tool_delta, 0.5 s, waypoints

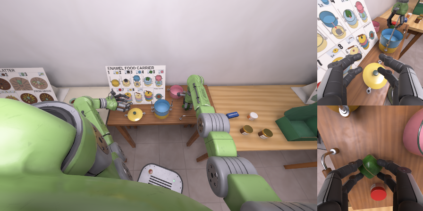R 215 734 479, 1 100 0, 11 0 99, 32, tips 19 -24 146, 18 24 146, -18 25 146, -18 -24 146. L -207 634 438, 70 57 43, 52 0 -85, 39, tips 19 27 147, 18 -27 147, -18 -27 147, -18 27 147. Base. Camera 782, 0 84 55, 100 0 0

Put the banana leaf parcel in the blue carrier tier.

R531490401499500460484t500508498i500486496m500486496r500514496 L500501499500500500499i500500500m500500500r500500500
